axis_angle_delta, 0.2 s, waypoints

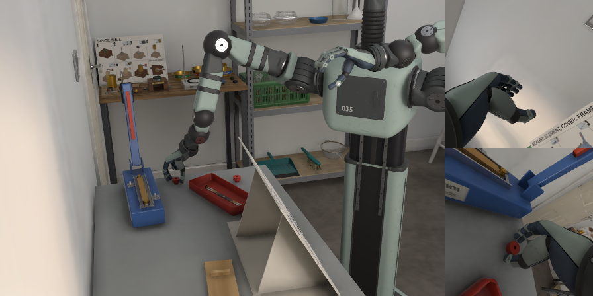R 340 -555 20, 1 0 -100, 4 -100 0, 37, tips 13 14 105, 20 64 106, 5 64 105, -8 34 55. L 434 3 452, 59 -50 -64, -49 41 -77, 49, tips 12 -8 104, 17 -70 105, 4 -70 105, -11 -71 102. Base. Camera 1567 433 755, -78 -50 -37, -53 85 -4

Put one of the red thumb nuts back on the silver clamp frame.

right position: -0.1 0.0 0.0; gripper: 3.7; thumb: 0.0 -0.1 0.0; index: 0.0 -0.1 0.0; middle: 0.0 0.0 0.0; ring: 0.0 0.0 0.0
left position: 0.0 0.0 0.0; rotation: 0.56 -0.83 0.05 0.1; gripper: 4.9; thumb: 0.0 0.0 0.0; index: 0.0 0.0 0.0; middle: 0.0 0.0 0.0; ring: 0.0 0.0 0.0
base: 0.0 0.0 0.0
